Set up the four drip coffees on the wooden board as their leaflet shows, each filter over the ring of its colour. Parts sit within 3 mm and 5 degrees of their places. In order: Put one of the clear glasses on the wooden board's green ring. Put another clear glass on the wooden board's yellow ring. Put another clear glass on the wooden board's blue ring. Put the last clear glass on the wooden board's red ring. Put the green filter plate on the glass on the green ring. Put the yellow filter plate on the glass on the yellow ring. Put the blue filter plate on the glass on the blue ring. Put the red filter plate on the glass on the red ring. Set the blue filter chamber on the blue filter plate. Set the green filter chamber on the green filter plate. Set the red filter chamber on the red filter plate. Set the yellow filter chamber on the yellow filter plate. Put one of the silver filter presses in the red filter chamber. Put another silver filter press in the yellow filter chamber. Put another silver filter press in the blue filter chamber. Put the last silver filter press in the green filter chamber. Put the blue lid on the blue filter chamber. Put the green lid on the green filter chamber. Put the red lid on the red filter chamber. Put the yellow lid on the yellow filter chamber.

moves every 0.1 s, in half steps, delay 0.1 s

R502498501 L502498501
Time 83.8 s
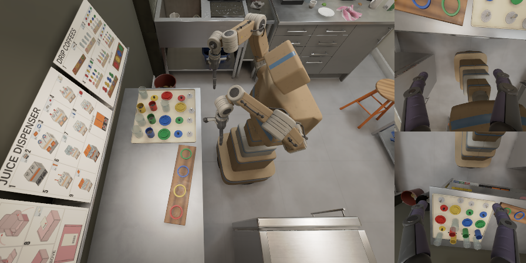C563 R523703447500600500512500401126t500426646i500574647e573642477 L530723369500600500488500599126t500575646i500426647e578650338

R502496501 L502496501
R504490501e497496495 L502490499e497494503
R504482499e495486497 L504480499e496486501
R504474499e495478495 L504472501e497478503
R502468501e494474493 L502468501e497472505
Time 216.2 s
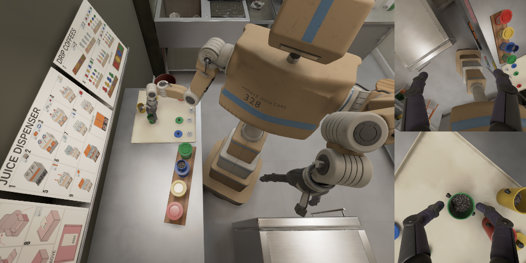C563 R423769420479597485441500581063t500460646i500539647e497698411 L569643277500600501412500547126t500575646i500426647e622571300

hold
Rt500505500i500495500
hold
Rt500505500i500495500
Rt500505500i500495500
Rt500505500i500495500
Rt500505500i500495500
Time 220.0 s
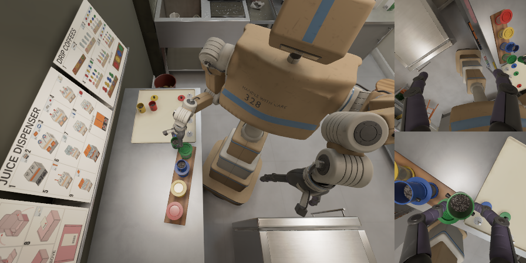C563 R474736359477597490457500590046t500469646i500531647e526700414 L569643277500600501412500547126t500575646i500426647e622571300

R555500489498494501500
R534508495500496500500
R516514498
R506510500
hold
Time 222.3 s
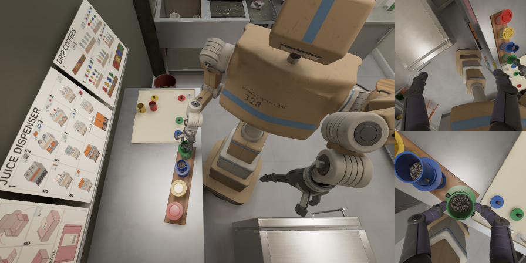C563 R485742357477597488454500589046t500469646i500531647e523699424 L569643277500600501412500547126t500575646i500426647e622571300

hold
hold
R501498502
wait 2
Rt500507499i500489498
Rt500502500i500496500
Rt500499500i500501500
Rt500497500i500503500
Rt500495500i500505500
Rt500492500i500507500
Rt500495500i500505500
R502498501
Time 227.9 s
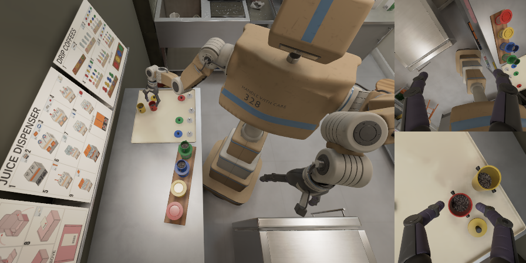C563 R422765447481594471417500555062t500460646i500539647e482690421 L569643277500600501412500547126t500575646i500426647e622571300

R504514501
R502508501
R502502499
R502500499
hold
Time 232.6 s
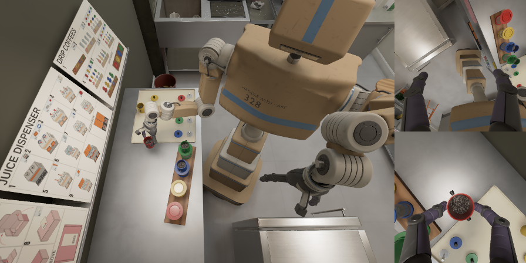C563 R434738359475594477431499573046t500469646i500531646e511699393 L569643277500600501412500547126t500575646i500426647e622571300

R534476404e475496498
R535476408e469494492
R538474409e466492482
R537474407e465488470
R536474410498498501500
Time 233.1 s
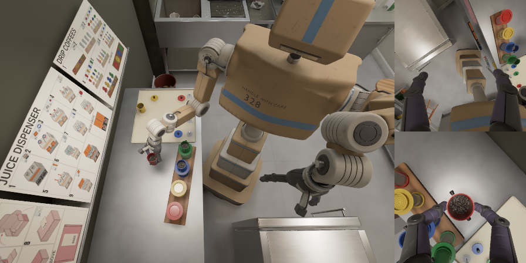C563 R443732332475594477432500573046t500469646i500531646e504698394 L569643277500600501412500547126t500575646i500426647e622571300

R539474407
R541474406500496500500
R540476411
R544476410498496499500
R548478408498494499500
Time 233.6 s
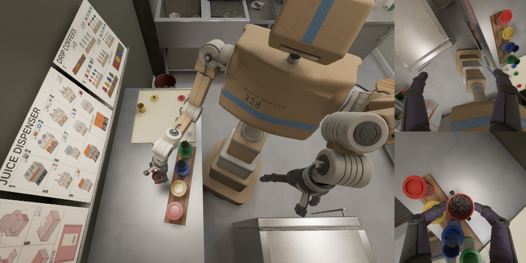C563 R454727306475594477430499572046t500469646i500531646e495692381 L569643277500600501412500547126t500575646i500426647e622571300

R549482412
R551490412498496501500
R552500416498494501500
R552516422
R545532436498496501500
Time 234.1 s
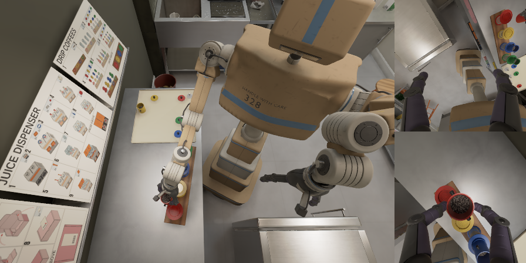C563 R468725281476594476427499569046t500469646i500531646e497682363 L569643277500600501412500547126t500575646i500426647e622571300

R532542456
R519544476498498499500
R511534493
R504524501
R501510504
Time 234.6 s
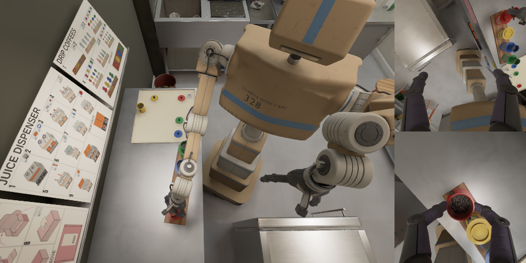C563 R474736272477594475426500567046t500469646i500531646e502675354 L570643277500600501412500547126t500575646i500426647e622571300

hold
hold
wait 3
R500498506
hold
R500496506
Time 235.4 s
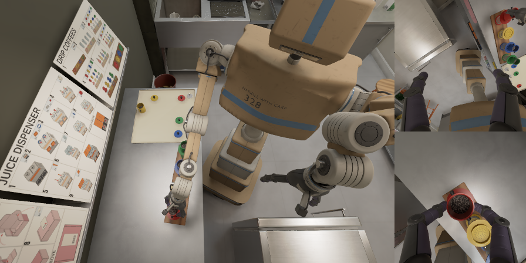C563 R474738272477594475426500567046t500469646i500531646e502675354 L570643277500600501412500547126t500575646i500426647e622571300

hold
hold
hold
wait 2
R501504504
R501514504
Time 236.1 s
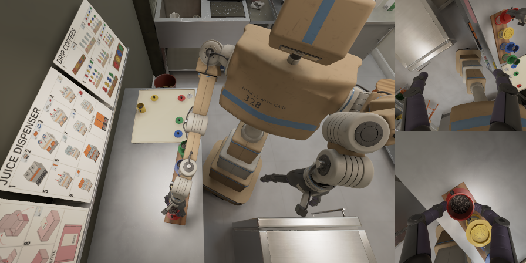C563 R474738272477594475426500567046t500469646i500531646e502676354 L570643277500600501412500547126t500575646i500426647e622571300

R501516502
R501512502
R503506503498498501500
R503502503
R501500504
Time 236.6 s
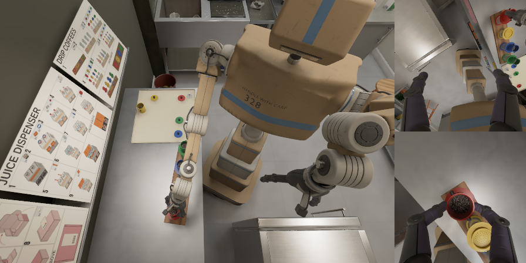C563 R474742272477594474425500567046t500469646i500531646e502675353 L570643277500600501412500547126t500575646i500426647e622571300

hold
hold
Rt500505499i500493499
Rt500499500i500499500
Rt500498500i500502500
Rt500496500i500504500
Rt500493500i500507500
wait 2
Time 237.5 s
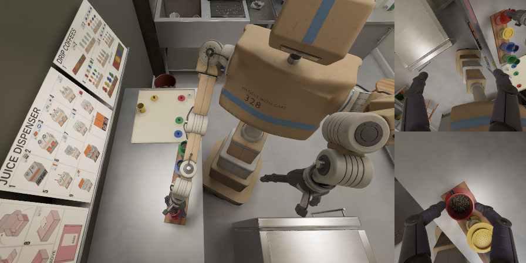C563 R474742272477594474425500567058t500462646i500537647e502675353 L570643277500600501412500547126t500575646i500426647e622571300

Rt500499500
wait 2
R501480504
R500464508
R492452523502504499500
R480450541502508499500
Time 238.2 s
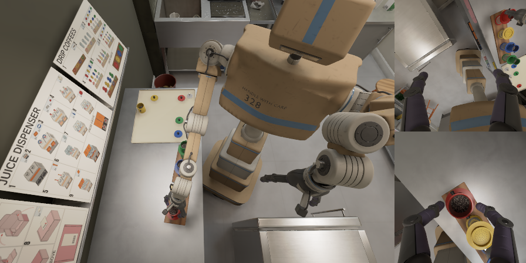C563 R474739273477594474425500567062t500460646i500539647e502676355 L570643277500600501412500547126t500575646i500426647e622571300

R470468566502514499500
R459488588502518499500
R456502599502520499500
R458508598502520499500
R460510600502520499500
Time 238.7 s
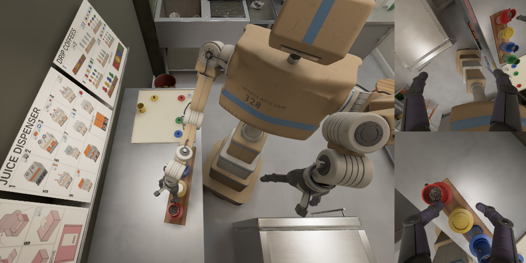C563 R465732291475594478435500576062t500460646i500539647e497687369 L570643277500600501412500547126t500575646i500426647e622571300

R461512602500522500500
R463512603501524502500
R465510601502524501500
R467512602502524501500
R467512602501524502500e507514571
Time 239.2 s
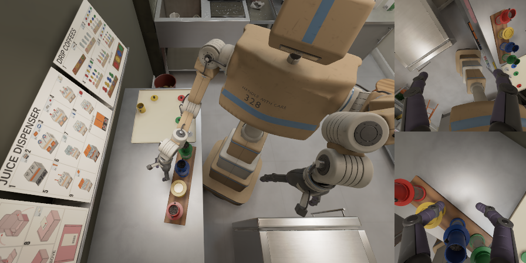C563 R454736318471594483452501588062t500460646i500539647e494695390 L569643277500600501412500547126t500575646i500426647e622571300

R467512600501524502500e511510565
R467512600501524502500
R466512598501526502500
R464512599501528502500
R461512595501528502500
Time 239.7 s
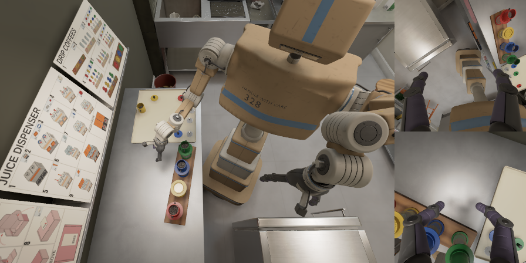C563 R444740346467594490473501596062t500460646i500539647e497698409 L569643277500600501412500547126t500575646i500426647e622571300

R459514596502528501500
R459514594502528501500
R456512592501526504500
R456512590501526504500
R456512590501526502500
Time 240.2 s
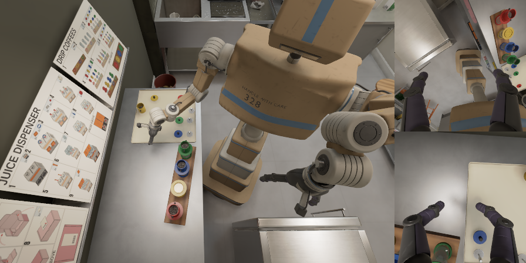C563 R433744370465593498497501600062t500460646i500539647e503698417 L569643277500600501412500547126t500575646i500426647e622571300

R454510591501526504500
R454510591503526503500
R454510593503526503500
R455512595501526504500
R457510594501526504500
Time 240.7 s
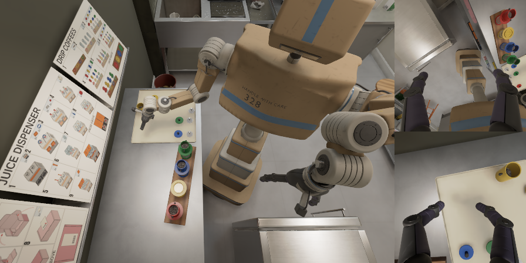C563 R419748399464593509524500597062t500460646i500539647e504699415 L569643277500600501412500547126t500575646i500426647e622571300

R459508594503524503500
R461510595503524503500e466490511
R465510592503524503500
R469512591503522503500
R475516583501520504500
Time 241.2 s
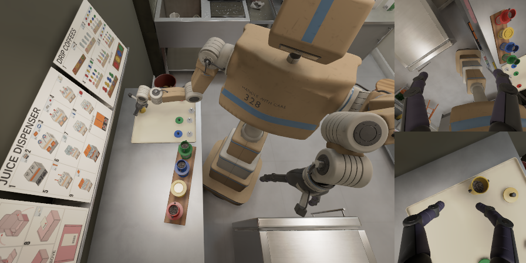C563 R407752426465592518546500589062t500460646i500539647e496697416 L569643277500600501412500547126t500575646i500426647e622571300

R482522565501516504500
R490526546503512503500
R495524526
R498518509501502502500
R502510501
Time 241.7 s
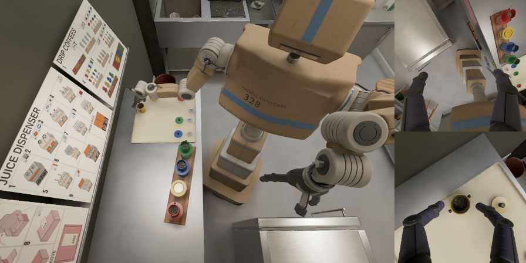C563 R402759442466591524558500582062t500460646i500539647e489694417 L569643277500600501412500547126t500575646i500426647e622571300

hold
hold
hold
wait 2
R504496499
hold
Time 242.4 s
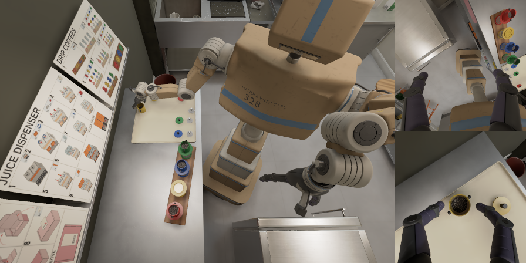C563 R402761442466591524558500582062t500460646i500539647e488694417 L569643277500600501412500547126t500575646i500426647e622571300

hold
R502496499
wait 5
R502506501
R502516501
R502520501
